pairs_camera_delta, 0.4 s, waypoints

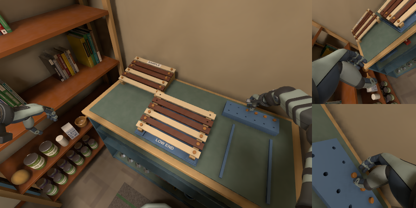R 523 18 775, 1 66 75, 34 -71 62, 24, tips 13 21 104, 20 57 105, 6 58 105, -8 34 55. L -379 73 485, 1 65 76, -34 71 -61, 45, tips 13 -11 104, 18 -68 105, 3 -68 106, -11 -68 102. Base. Head 0 49. Camera 671, 0 -66 -75

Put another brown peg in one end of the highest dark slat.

R: position x=+0 y=+12 z=+13 rotation rx=+0.1 ry=+0.1 rz=+0.0 grip=+1 thumb thumb_x=+0 thumb_y=+0 thumb_z=+0 index index_x=+0 index_y=+0 index_z=+0 middle middle_x=+0 middle_y=-1 middle_z=+0 ring ring_x=+0 ring_y=+0 ring_z=-1 | L: position x=-1 y=+0 z=+0 rotation rx=+0.0 ry=+0.1 rz=+0.0 grip=+1 thumb thumb_x=+0 thumb_y=+0 thumb_z=+0 index index_x=+0 index_y=+0 index_z=+0 middle middle_x=+0 middle_y=+0 middle_z=+0 ring ring_x=+0 ring_y=+0 ring_z=+0 | base forward=+0 left=+0 turn_left=+0.0 | head pan=-0.1 tilt=-0.1
